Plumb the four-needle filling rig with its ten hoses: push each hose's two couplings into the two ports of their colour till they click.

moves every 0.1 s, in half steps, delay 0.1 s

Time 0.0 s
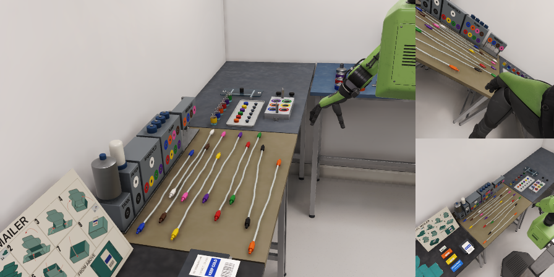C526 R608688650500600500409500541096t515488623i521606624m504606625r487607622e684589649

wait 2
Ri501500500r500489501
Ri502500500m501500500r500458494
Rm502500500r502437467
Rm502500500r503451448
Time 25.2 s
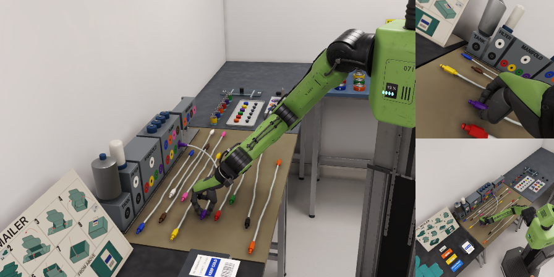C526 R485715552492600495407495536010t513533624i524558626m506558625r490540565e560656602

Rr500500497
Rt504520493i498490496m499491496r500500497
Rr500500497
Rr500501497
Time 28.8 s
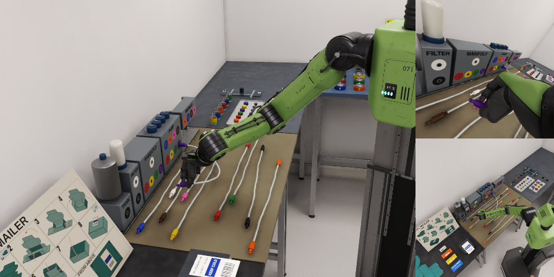C526 R473693562474597501476493597008t514536623i524560625m506559625r490543556e545653589

hold
R500498502
hold
hold
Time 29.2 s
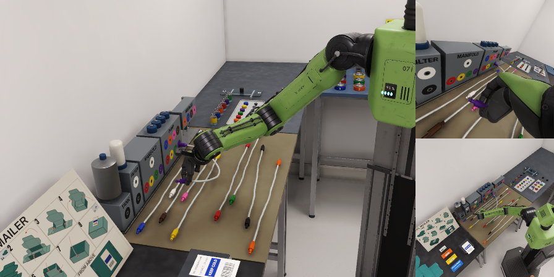C526 R473692564473596503488494599008t514536623i524560625m506559625r490543556e543652587

hold
hold
R500500502
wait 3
B502500496
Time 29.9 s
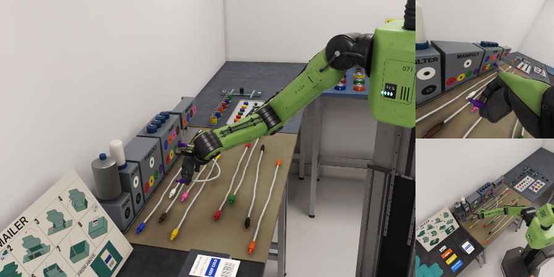C526 R473692564473596503488493599008t514536623i524560625m506559625r490543556e543652587

B509500484
B518499466
R498502500500502500500 B526499450
B531498440
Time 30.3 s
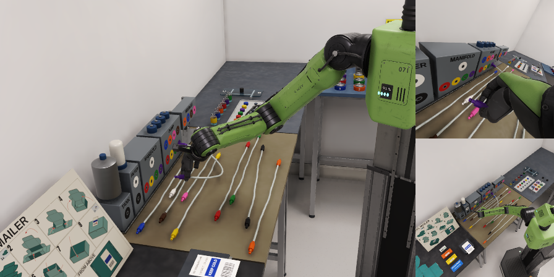C526 R472691572473596505495493600008t514536623i524560625m506559625r490543556e543652589

B534498435
B534498435
B531498441
B525499451
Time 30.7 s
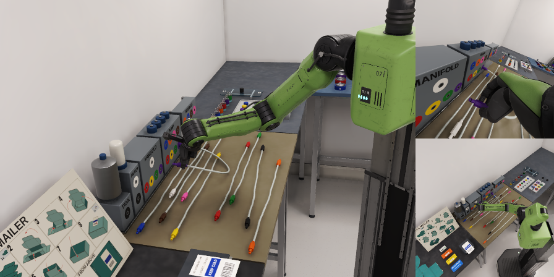C526 R469692593474596510515493599008t514536623i524560625m506559625r490543556e543652597

B518499467
B509500484
R502498498
hold
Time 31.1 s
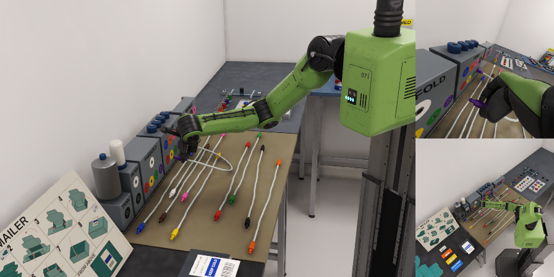C526 R469692603476596512523493597008t514536623i524560625m506559625r490543556e543652601

hold
hold
hold
hold
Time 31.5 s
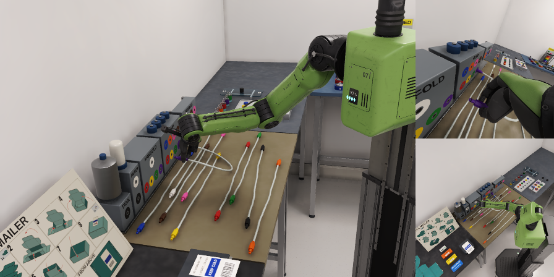C526 R469692603475596512523494597008t514536623i524560625m506559625r490543556e543652601

hold
R485512507496506496500
R471528512493512491500
R461542511489516487500
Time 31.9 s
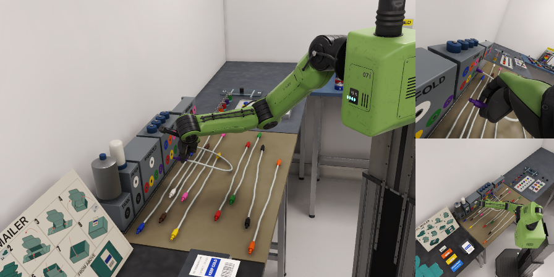C526 R467694604478597511526495596008t514536623i524560625m506559625r490543556e542652600

R459546509485518483500
R461540507485516485500
R468530504487510489500
R474516504490506495500
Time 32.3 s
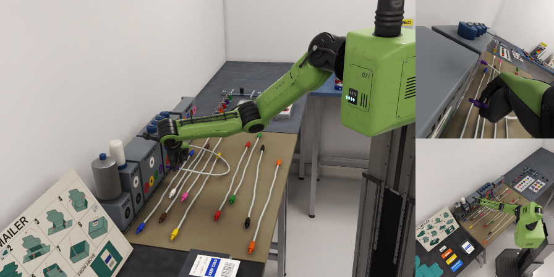C526 R459703605489599503537501593008t514536623i524560625m506559625r490543556e530650589

R476506506492502499500
R478500506
R481500507496500502500
R490500503
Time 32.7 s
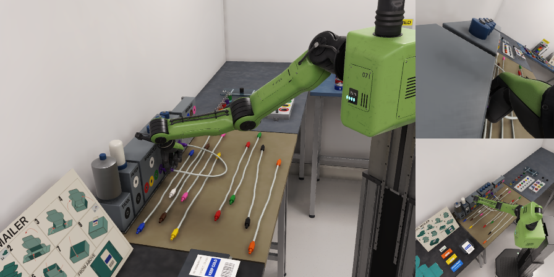C526 R454704606491600498538506592008t514536623i524560625m506559625r490543556e524645585

hold
hold
hold
R490496501500500502500
R482492501498500504500
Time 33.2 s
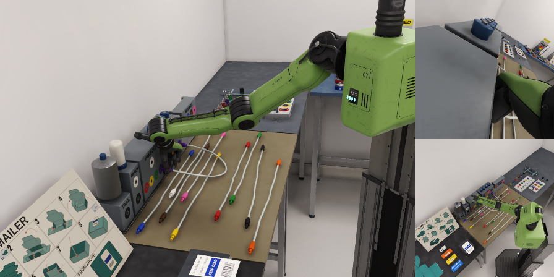C526 R454704607490599497538507592008t513536623i524560625m506559625r490543556e522644584

hold
hold
R492498499
R492498499500498502500
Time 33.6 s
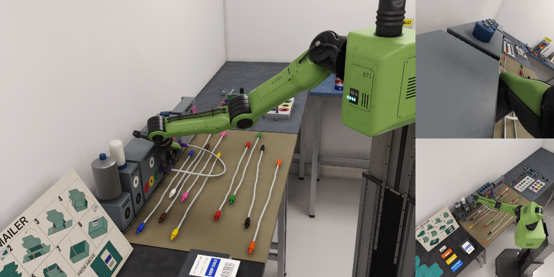C526 R452704607489599496538508592008t513536623i524560625m505559625r490543556e521643583

hold
R490498499t505523491i498488496m500489495
R482496499500500506500t508537480i497479491m500481490r500500501
R474496498497498508500t510546469i496474487m499476485
R466496498495498510500t511546469i494473487m501475485
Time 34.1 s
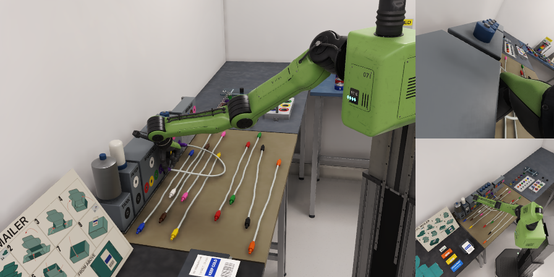C526 R452704607489599495538509592007t512537623i525560625m503559625r490543556e521643583

R462494497495498510500r500500499
R464494498497496510500
R470494496t512544469i494470486m500471483
hold
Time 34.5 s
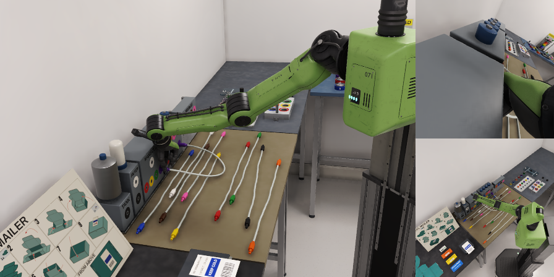C526 R450704607486599493538512592006t510540622i524562626m504561626r490543556e519641582

hold
R486496499500498500500t512544470
R498498502502498494500t509533481i495478490m501478488r500500502
R500498502t505508497i497493497m501494496r500498506
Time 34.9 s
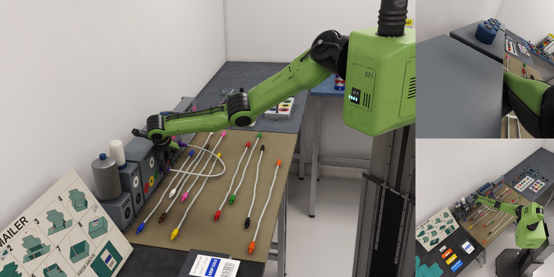C526 R450703607487599494539511592006t511540622i525561626m505561626r490543556e519641582

Rt504489502i498504499m502505499r500496507
R500498500500498500500t505486502i499506499m503507499r500498507
R500494500t504485502i499506500m502506500r500500505
R502476500504500498500t501493501i500503500m501504500
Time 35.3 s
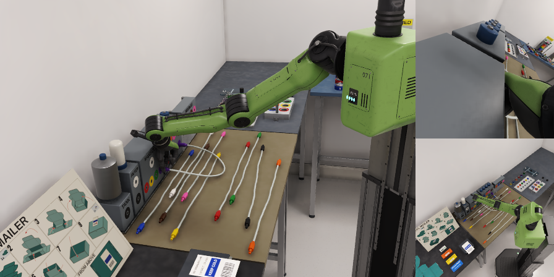C526 R450703607489599494538510592018t515532624i524565625m506565625r490539563e519641583

R508456501506498498500t500499500m500501500
R522442496512494499500i500499500m500499500
R535442484514486499500
R527466462508468499500
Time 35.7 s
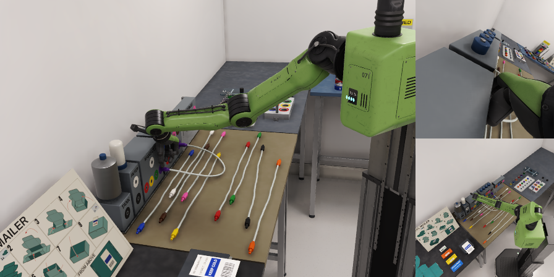C526 R452695607490599499536505593028t516525624i524568625m506568625r490540566e522643586

R510494445500452496500
R496514436496444494500
R489520433494442494500
R489520431494442496500
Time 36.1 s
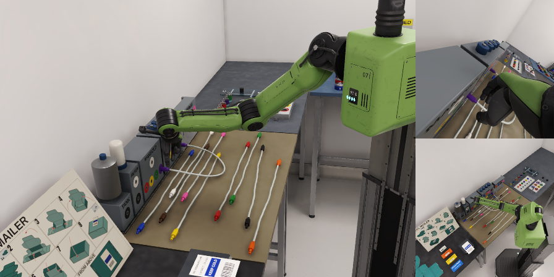C526 R456692597492600498506502600027t516526624i524567625m507567625r490540566e530649590

R491518431494444498500
R495516429496444498500
R497514430498442498500
R499512428500442500500
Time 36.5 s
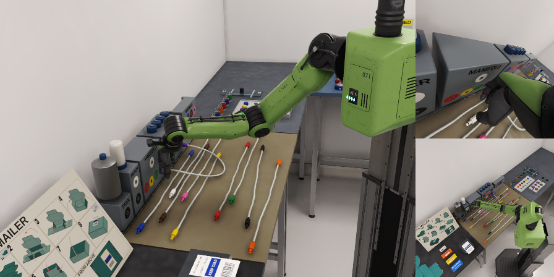C526 R454696583497600492465506593027t516526624i524567625m507567625r490540566e535654587

R503508428500444502500
R507504428502444502500
R507502428504442504500
R509500428506442506500
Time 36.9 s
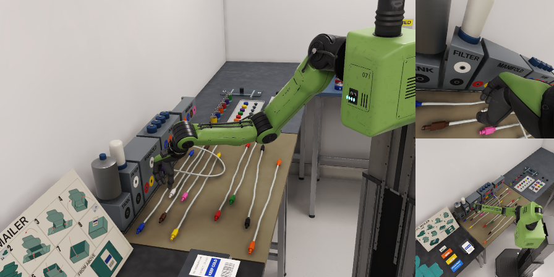C526 R455698568500600493429505571027t516526624i524567625m507567625r490540566e540659585

R513496427505444508500
R517492429507444511500
R517490433507446513500
R514490445507456513500
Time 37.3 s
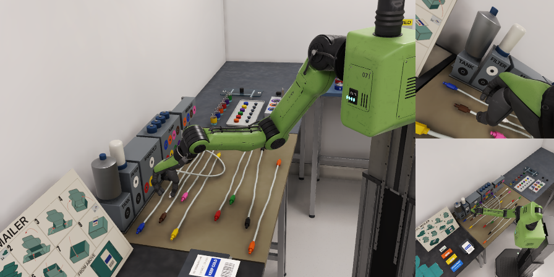C526 R457697554496600497407497535027t516526624i524567625m507567625r490540566e546663583

R511492457505468508500
R508496476504484504500
R503498490500494502500
hold
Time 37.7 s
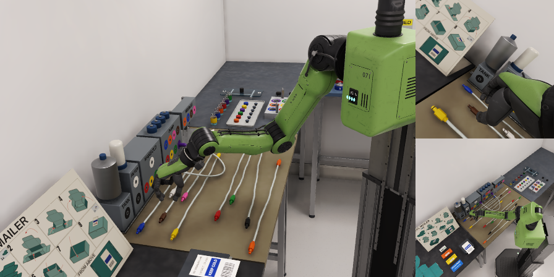C526 R459695545490599500401490511027t516526624i524567625m507567625r490540566e550666581

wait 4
R500500498
hold
hold
hold
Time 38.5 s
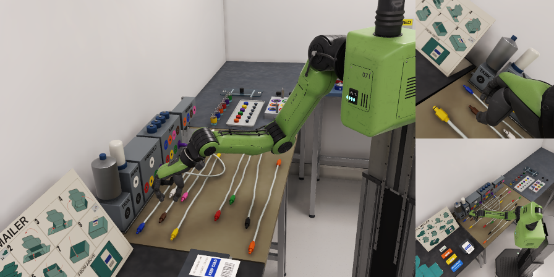C526 R459695544490599500401490511027t516526624i524567625m507567625r490540566e550666581

B498500496
B493500482
R502500502 B487500463
R506498506 B481501447
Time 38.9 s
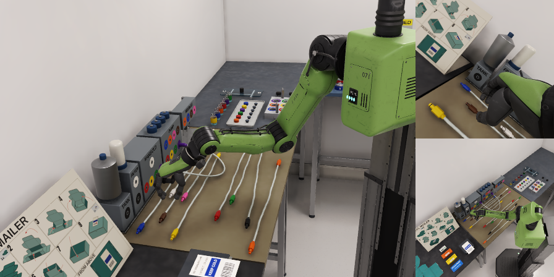C526 R461695550490599500402490514027t516526624i524567625m507567625r490540566e552666582

B479501440
B479501442
B483501452
B488500468
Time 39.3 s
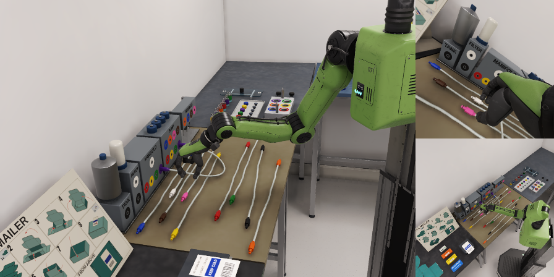C526 R476695581490599502406490531027t516526624i524567625m507567625r490540566e570666597

hold
R494502496
hold
hold
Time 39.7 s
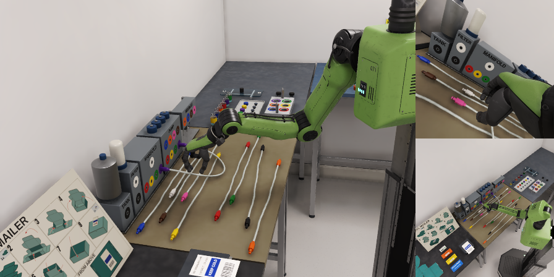C526 R479695586490599502407490534027t516526624i524567625m507567625r490540566e576666600

R502498502
hold
hold
hold
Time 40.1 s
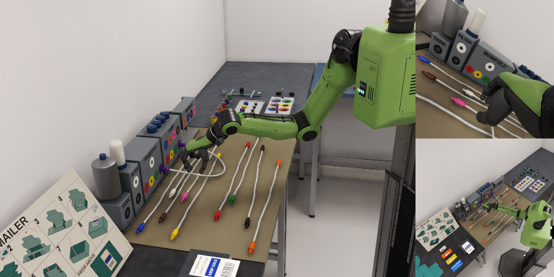C526 R479695587490599502407490534027t516526624i524567625m507567625r490540566e576666600

R498502500
R490512499
R482524497498500500500
R478530495498498500500
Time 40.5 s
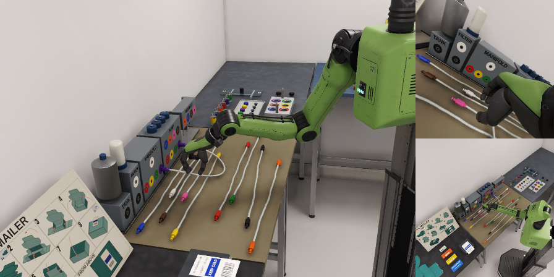C526 R478697587490599502407490534027t516526624i524567625m507567625r490540566e576666600

R482526497498498500500
R490514499
R496504500
hold
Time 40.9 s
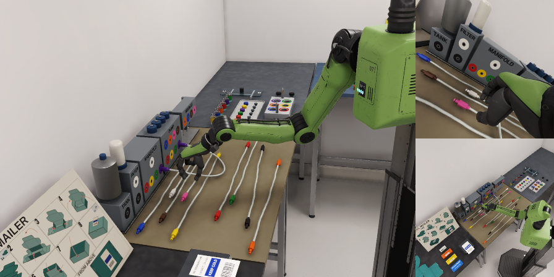C526 R475701586490600500406491534027t516526624i524567625m507567625r490540566e574666597

hold
R487522487496498498500t499501500
R476546476494496498500t500507498i500497499m500497499r500500499
R474554474494496498500t500503500i500498500m500497500r500500501
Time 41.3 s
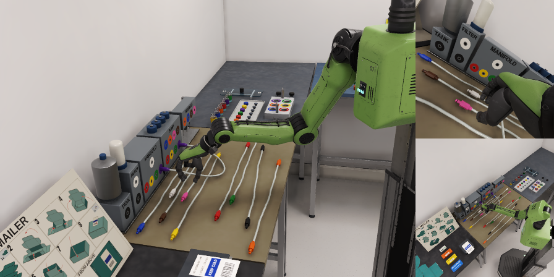C526 R473704584491600499406492533026t515526624i524567625m507567625r490540566e573666596

R479548479496496498500t500504499m500498499r500500499
R489542487496498498500t501512497i499495499m499495498r500500498
R498534494t500499500i500501500m499500500r500501500
R502520500t500506499i500497500m500496500r500500499
